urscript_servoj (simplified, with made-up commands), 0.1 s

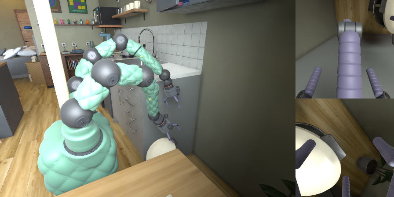R joints -17 43 56 66 57 -34 43, 591 20 558, 61 -3 -79, 79 -5 62, 102. L joints -5 34 21 83 141 -26 151, 658 121 739, 36 -8 -93, -84 -46 -29, 102. Torso joints 41. Camera 90 -776 1227, 33 86 -38, 93 -37 -2
right: servoj([-0.3048, 0.7565, 0.9830, 1.1531, 0.9987, -0.5964, 0.7507])
right: rq_move(1)
left: servoj([-0.0851, 0.5849, 0.3724, 1.4523, 2.4612, -0.4569, 2.6281])
left: rq_move(0)
set_torso([0.041])

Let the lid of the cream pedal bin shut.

right: servoj([-0.3051, 0.7568, 0.9846, 1.1545, 0.9975, -0.5950, 0.7507])
right: rq_move(0)
